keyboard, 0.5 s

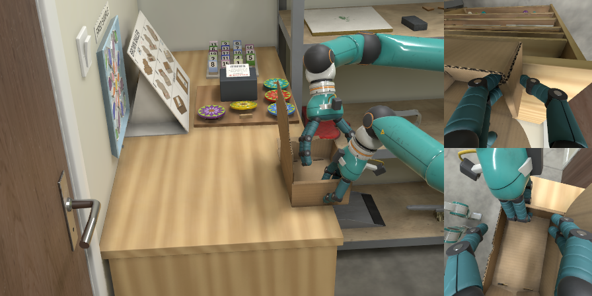R 228 700 1210, 7 85 -52, -95 -9 -29, 106, tips 0 -61 147, 12 63 148, -12 61 148. L 216 772 1153, -41 89 19, -6 18 -98, 3, tips 0 10 144, 12 -11 145, -12 -10 146. Base. Camera 801, -2 48 88, 100 4 0

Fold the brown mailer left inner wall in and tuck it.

R> f5 s8 z7 thumb 0 1 -1 index 0 -2 0 L> x3
